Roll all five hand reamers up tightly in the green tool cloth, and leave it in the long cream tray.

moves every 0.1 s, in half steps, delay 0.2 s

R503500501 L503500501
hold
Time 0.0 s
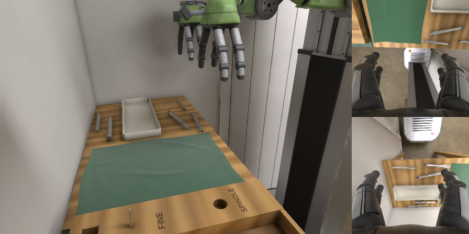C523 R515527450500600500521500402126t518426647i518574647m482574647r482426647e582492476 L527527382500600500479500598126t518574647i518426647m482426647r482574647e600491379

hold
R500498500 L500498500
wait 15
B497504499
B490513498
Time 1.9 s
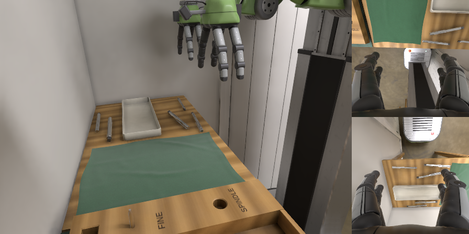C523 R515527450500600500521500402126t518426647i518574647m482574647r482426647e582492476 L527527382500600500479500598126t518574647i518426647m482426647r482574647e599491379

B484521496
B484521496
B491512498
hold
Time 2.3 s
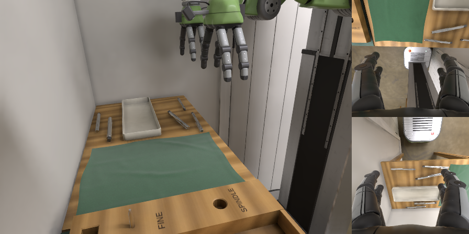C523 R518528448501600500520499402126t518426647i518574647m482574647r482426647e587492473 L530527380501600499480501598126t518574647i518426647m482426647r482574647e604491376

hold
hold
hold
hold
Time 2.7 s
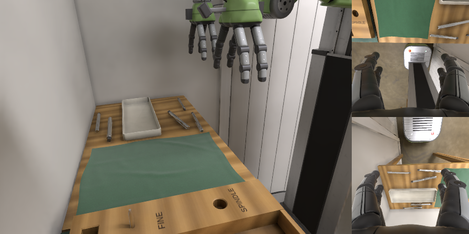C523 R524526443499600500520501402126t518426647i518574647m482574647r482426647e590492470 L536527375500600500480500598126t518574647i518426647m482426647r482574647e606491373

hold
hold
hold
hold
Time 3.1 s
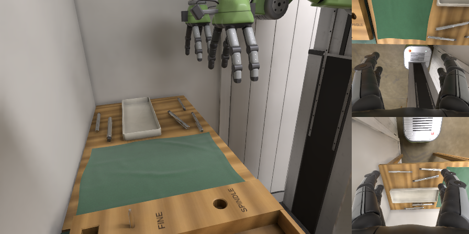C523 R522527445500600500520500402126t518426647i518574647m482574647r482426647e589492471 L534527377500600500480500598126t518574647i518426647m482426647r482574647e606491373

L498500504
R498502501500496500500t500505500i500495500m500495500r500505500 L497500499500496500500t500495500i500505500m500505500r500495500
R498502497500490500500t500510500i500490500m500490500r500510500 L497500490500490500500t500489500i500511500m500511500r500489500
R497502490500480500500t500512500i500489500m500489500r500511500 L495500480500480500500t500488500i500512500m500512500r500488500
